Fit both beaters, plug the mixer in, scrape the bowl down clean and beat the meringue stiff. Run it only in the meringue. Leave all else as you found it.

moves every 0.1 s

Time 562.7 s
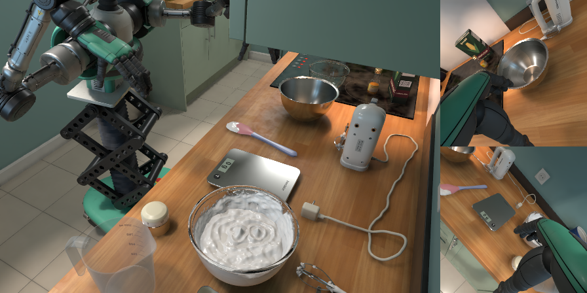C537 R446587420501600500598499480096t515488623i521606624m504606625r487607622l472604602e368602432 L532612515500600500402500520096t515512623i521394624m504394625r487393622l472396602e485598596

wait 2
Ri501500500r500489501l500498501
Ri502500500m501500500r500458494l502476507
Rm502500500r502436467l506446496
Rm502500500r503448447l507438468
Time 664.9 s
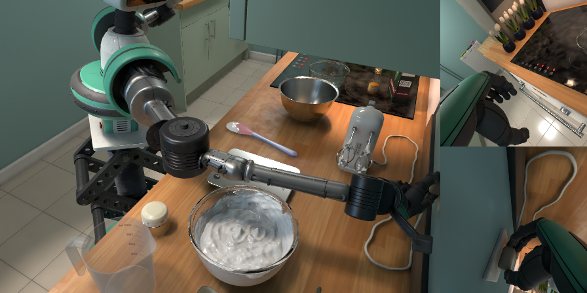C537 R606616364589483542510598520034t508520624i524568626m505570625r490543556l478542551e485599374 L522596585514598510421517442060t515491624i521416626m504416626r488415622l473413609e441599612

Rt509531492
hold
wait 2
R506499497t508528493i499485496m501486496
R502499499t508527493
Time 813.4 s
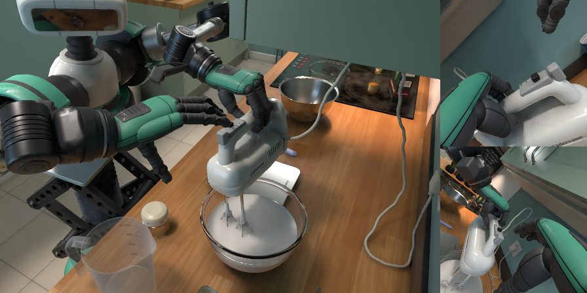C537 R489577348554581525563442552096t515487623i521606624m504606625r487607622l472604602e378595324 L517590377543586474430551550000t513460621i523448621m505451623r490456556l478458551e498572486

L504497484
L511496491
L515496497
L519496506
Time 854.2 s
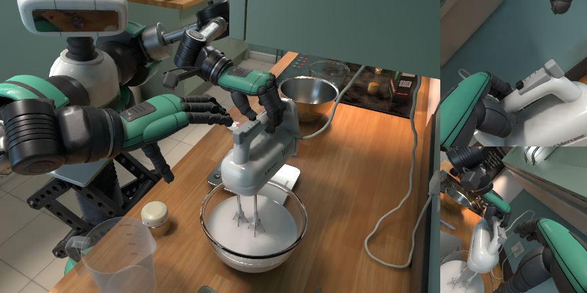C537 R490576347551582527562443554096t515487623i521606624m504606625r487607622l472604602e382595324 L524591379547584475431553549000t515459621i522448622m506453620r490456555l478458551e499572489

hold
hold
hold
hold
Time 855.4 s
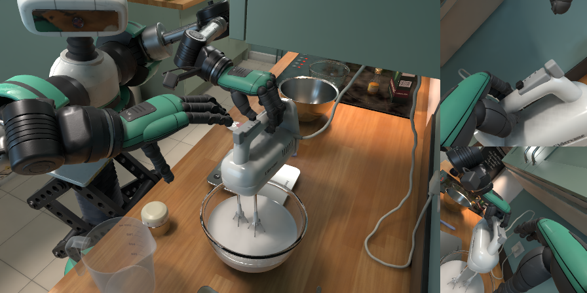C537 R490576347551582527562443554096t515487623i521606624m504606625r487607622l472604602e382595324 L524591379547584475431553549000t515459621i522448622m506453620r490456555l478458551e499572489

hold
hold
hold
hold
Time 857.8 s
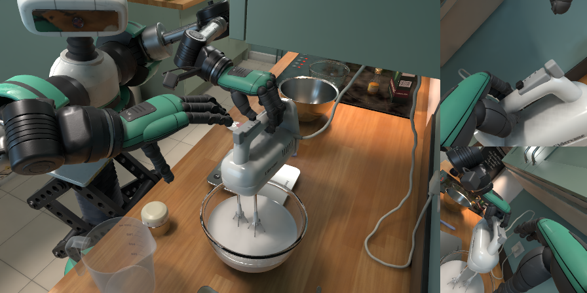C537 R490576347551582527562443554096t515487623i521606624m504606625r487607622l472604602e382595324 L524591379547584475431553549000t515459621i522448622m506453620r490456555l478458551e499572489

R491502500500506503500
R483505498500512506500
R475507497500517508500
R471509497500521510500 L497495502
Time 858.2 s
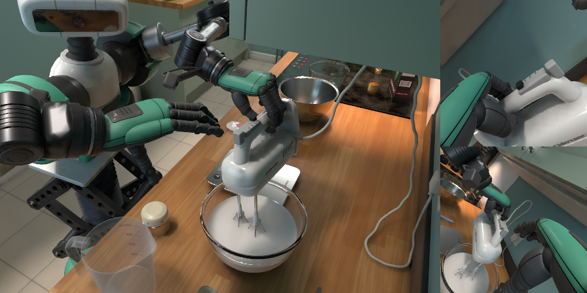C537 R484579346548585520574448543096t515487623i521606624m504607625r487607622l472604602e374595326 L524591379547584475431553550000t515459621i522448622m506453620r490456555l478458551e499572489

R470509497499522512500 L494491503499500499500
R470509497499522512500e476500511 L492486505498500498500e497491503
R470510496500522512500 L489481506498500497500
R471510496500522511500 L486479507498500497500
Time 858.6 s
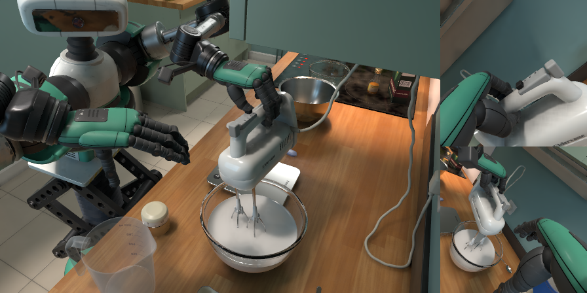C537 R471584344536593505592463515096t515487623i521606624m504607625r487607622l472604602e361594331 L522587381550583474433556549000t515460621i522448622m506453620r490456555l478458551e498569490

R475508497500519510500 L484477508497500496500
R481505498500514508500 L485478508497500496500
R490503499500508504500 L486477508497500496500
R497501500 L486476508497500496500
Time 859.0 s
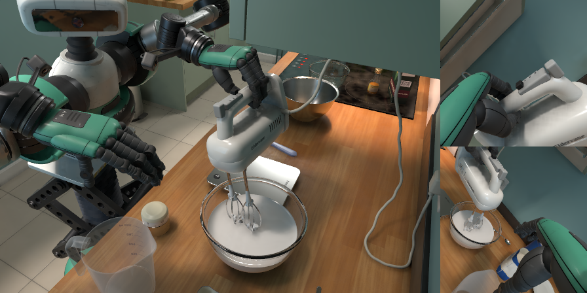C537 R463587342526596499596473494096t515487623i521606624m504607625r487607622l472604602e357593334 L516578384555578471437562547000t515459621i522448622m506453620r490456555l478458551e497566492

L484474508497500496500e494488506
L482472509497500496500e493486506
R498499501 L481471510497500495500e493487506
L482471510497500495500e493488506
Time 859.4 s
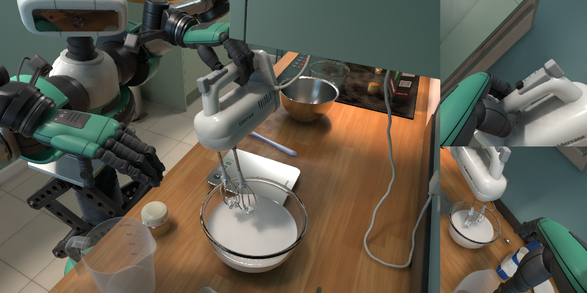C537 R463587342526596498596474494096t515487623i521606624m504607625r487607622l472604602e356593334 L509567387561573468441568544000t515459621i522448622m506453620r490456555l478458551e494561495

L485476508497500496500e494491504
L489481506497500497500e495492503
L494488504
hold
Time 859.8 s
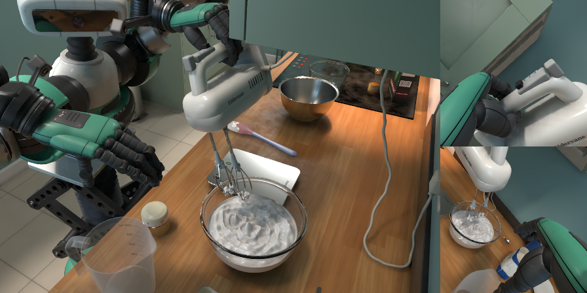C537 R462587342526596498596474494096t515487623i521606624m504607625r487607622l472604602e356593334 L505560389564569466445572542000t515459621i522448622m506453620r490456556l478458551e492558496

L498497501
hold
hold
L498497501499500499500
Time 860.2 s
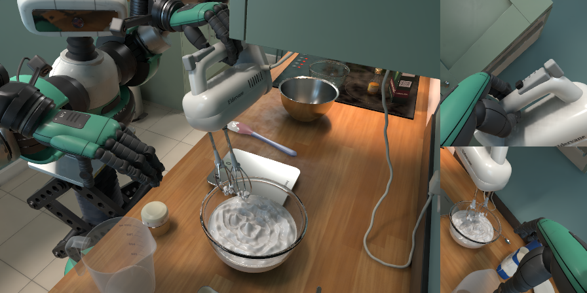C537 R462587342526596498596474494096t515487623i521606624m504607625r487607622l472604602e356593334 L505560389564569466445572542000t515459621i522448622m506453620r490456556l478458551e492558496

hold
hold
hold
hold
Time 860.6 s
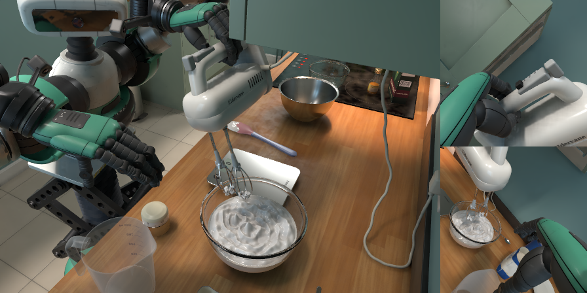C537 R462587342526596498596474494096t515487623i521606624m504607625r487607622l472604602e356593334 L505560389564569466445572542000t515459621i522448622m506453620r490456556l478458551e492558496

hold
hold
hold
hold
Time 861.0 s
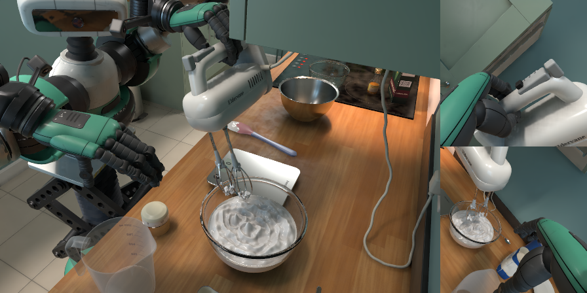C537 R462587342526596498596474494096t515487623i521606624m504607625r487607622l472604602e356593334 L505560389564569466445572542000t515459621i522448622m506453620r490456556l478458551e492558496

hold
hold
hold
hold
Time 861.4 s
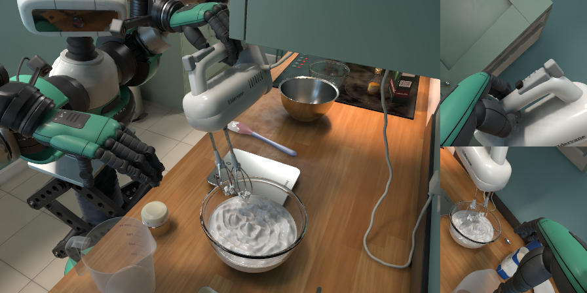C537 R462587342526596498596474494096t515487623i521606624m504607625r487607622l472604602e356593334 L505560389564569466445572542000t515459621i522448622m506453620r490456556l478458551e492558496

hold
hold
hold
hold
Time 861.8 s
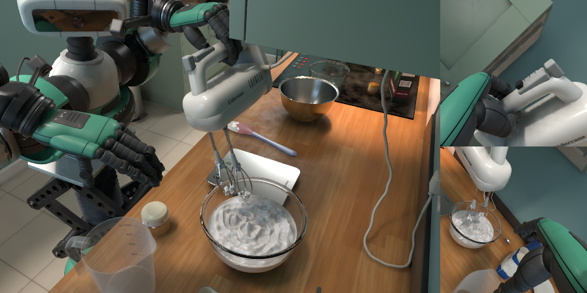C537 R462587342526596498596474494096t515487623i521606624m504607625r487607622l472604602e356593334 L505560389564569466445572542000t515459621i522448622m506453620r490456556l478458551e492558496

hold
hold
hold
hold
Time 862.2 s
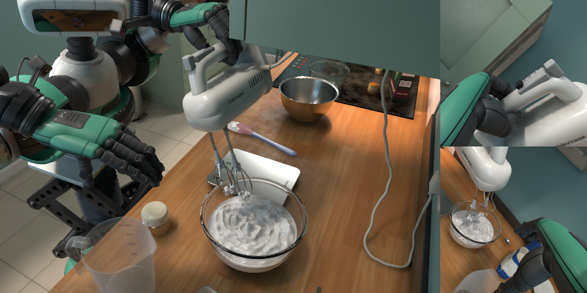C537 R462587342526596498596474494096t515487623i521606624m504607625r487607622l472604602e356593334 L505560389564569466445572542000t515459621i522448622m506453620r490456556l478458551e492558496

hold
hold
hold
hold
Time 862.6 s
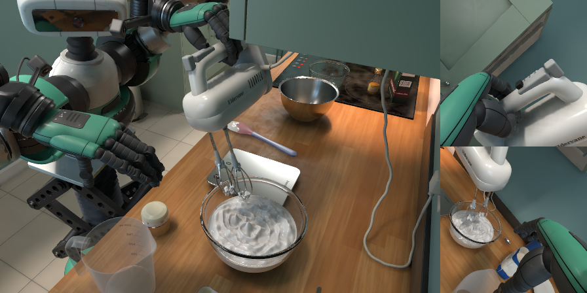C537 R462587342526596498596474494096t515487623i521606624m504607625r487607622l472604602e356593334 L505560389564569466445572542000t515459621i522448622m506453620r490456556l478458551e492558496

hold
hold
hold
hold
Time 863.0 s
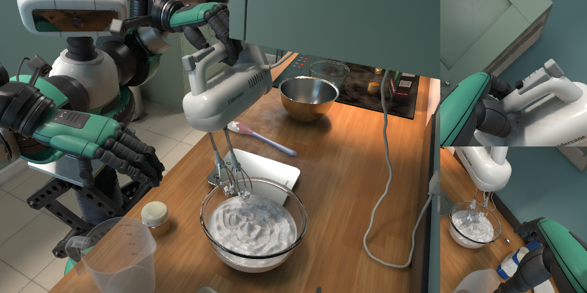C537 R462587342526596498596474494096t515487623i521606624m504607625r487607622l472604602e356593334 L505560389564569466445572542000t515459621i522448622m506453620r490456556l478458551e492558496

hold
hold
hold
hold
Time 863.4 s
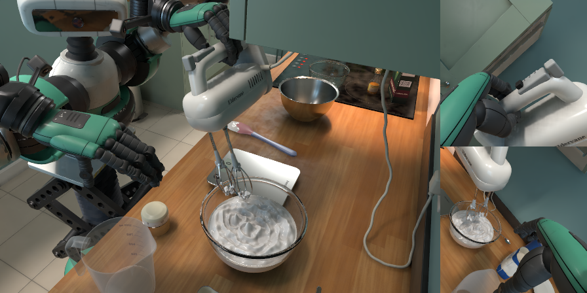C537 R462587342526596498596474494096t515487623i521606624m504607625r487607622l472604602e356593334 L505560389564569466445572542000t515459621i522448622m506453620r490456556l478458551e492558496

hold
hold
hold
B500500502
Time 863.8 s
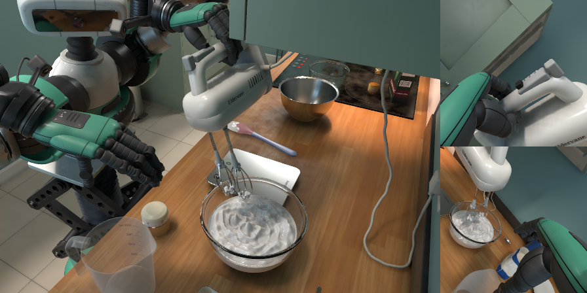C537 R462587342526596498596474494096t515487623i521606624m504607625r487607622l472604602e356593334 L505560389564569466445572542000t515459621i522448622m506453620r490456556l478458551e492558496

B501503512
B502507528
B502511544
B503513556
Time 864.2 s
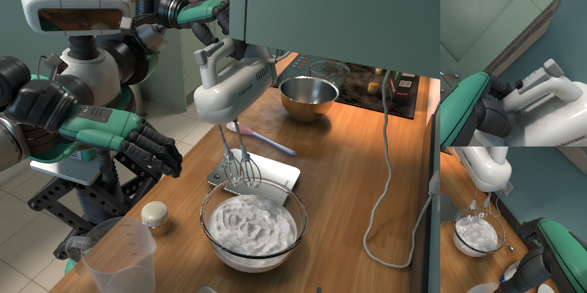C537 R472587349527596501596473501096t515487623i521606624m504607625r487607622l472604602e367593333 L510560399567569471442572538000t515459621i522448622m506453620r490456556l478458551e490558505

B503515564
B503516566
B503515562
B503513553
